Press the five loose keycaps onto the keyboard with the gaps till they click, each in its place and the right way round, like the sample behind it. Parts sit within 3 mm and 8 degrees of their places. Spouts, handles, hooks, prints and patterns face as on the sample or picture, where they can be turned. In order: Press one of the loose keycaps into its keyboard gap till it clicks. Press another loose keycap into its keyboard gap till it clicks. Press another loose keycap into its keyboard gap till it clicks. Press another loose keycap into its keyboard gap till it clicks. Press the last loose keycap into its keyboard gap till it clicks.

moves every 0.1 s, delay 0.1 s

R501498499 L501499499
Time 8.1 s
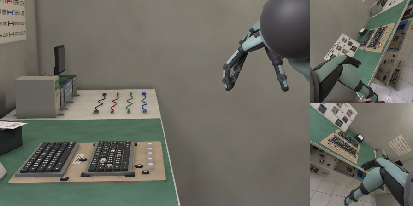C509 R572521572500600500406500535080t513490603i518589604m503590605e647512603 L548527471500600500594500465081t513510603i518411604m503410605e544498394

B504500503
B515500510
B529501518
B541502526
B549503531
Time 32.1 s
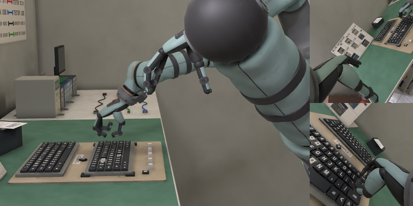C509 R469579589500600500400500503007t515525591i515554591m505536562e562519608 L511527463500600500598500482081t513510603i518411604m503410605e521498387

R492499536
R496500523
R498500511
R500500503
hold
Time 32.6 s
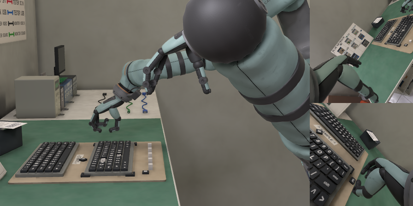C509 R465580603500600500400500503011t515523591i514556591m505536562e561523608 L511527463500600500598500482081t513510603i518411604m503410605e521498387

hold
hold
R501504498500501500500
R500509498
R500511499500501500500
R501510499
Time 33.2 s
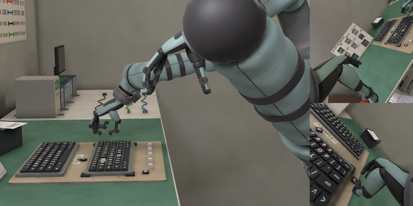C509 R465582603500600500400500504011t515523591i514556591m505536562e561523608 L511527463500600500598500482081t513510603i518411604m503410605e521498387

R502509499
R501506499t500503500i500498500
R501503499t500505500i501495500e493499497
R501501499
Ri501495500
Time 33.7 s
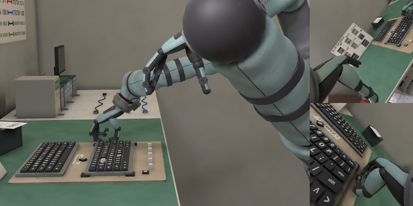C509 R465587603500600500400500504008t515525591i515554591m505536562e560524608 L511527463500600500598500482081t513510603i518411604m503410605e521498387

Ri500495500
Rt500499499i500499499
Rt500500498i500498498m500500498
Rm500500497
Rt500503499i500497499
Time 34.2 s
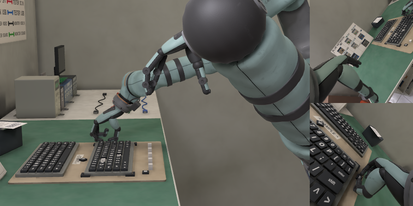C509 R465587603500600500400500504005t515526590i515551591m505536561e560524608 L511527463500600500598500482081t513510603i518411604m503410605e521498387

Rm500500497
R501495499m500500497
R501490499
R501482499m500500498
R501476497
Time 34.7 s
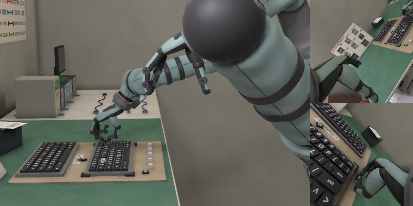C509 R465585603500600500400500504005t514526590i515551591m505537557e560523608 L511527463500600500598500482081t513510603i518411604m503410605e521498387

R501482490
R502492480
R503497465500499500500
R504498451500498500500
R504497444
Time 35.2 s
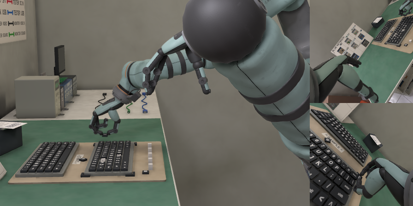C509 R466579592500600500400500503005t514526590i515551591m505537556e561521607 L511527464500600500598500482081t513510603i518411604m503410605e521498387

R505498443500499500500e483490488
R505498443500498500500e479490485
R504499444e478491484
R504499447499498500500
R504499451
